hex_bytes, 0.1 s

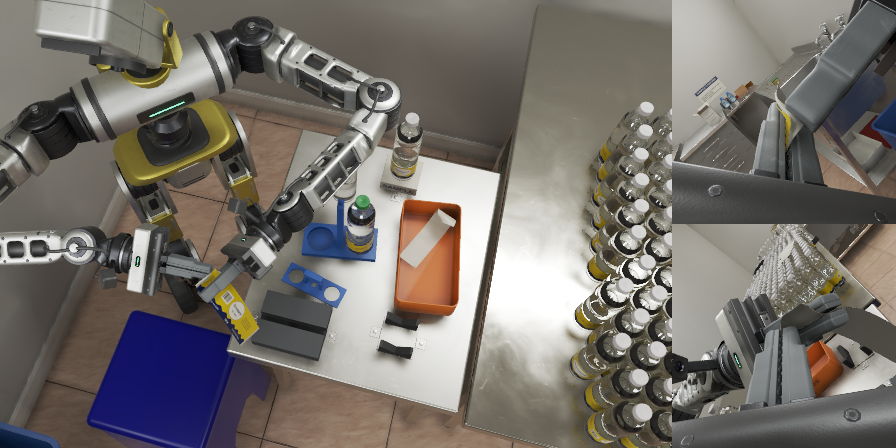R -223 1025 395, 98 8 -19, -20 60 -77, 1. L -217 1036 360, -67 0 -74, -48 77 43, 2. Base. Camera 1393, 0 90 43, 100 0 0

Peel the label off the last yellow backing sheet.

80680A80287B7C9772FFF800800800800800800FEE800800800
